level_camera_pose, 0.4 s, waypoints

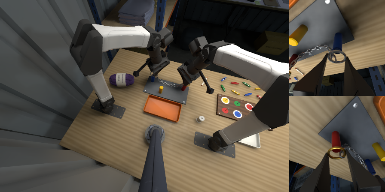R 246 538 362, -19 96 23, -78 0 -62, 38. L 53 534 431, 29 95 15, -48 1 88, 38. Camera 1426, 0 89 46, 100 0 0
R561634341481596523422500438038 L513633358529595515452501588038

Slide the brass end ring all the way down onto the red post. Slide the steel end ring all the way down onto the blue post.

R561642340481596522422499437034 L513633358528595515452501588034
